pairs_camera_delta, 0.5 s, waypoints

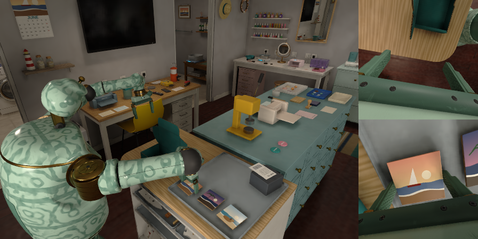R 53 341 1168, 14 85 52, 62 33 -71, 94. L -216 -35 1403, 15 93 32, -75 32 -58, 110. Base. Camera 844, -3 -90 -44

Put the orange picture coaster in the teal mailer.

R: position x=-17 y=-78 z=-17 rotation rx=+0.1 ry=+0.0 rz=+0.0 grip=-6 | L: position x=+0 y=+0 z=+0 rotation rx=+0.0 ry=+0.1 rz=+0.0
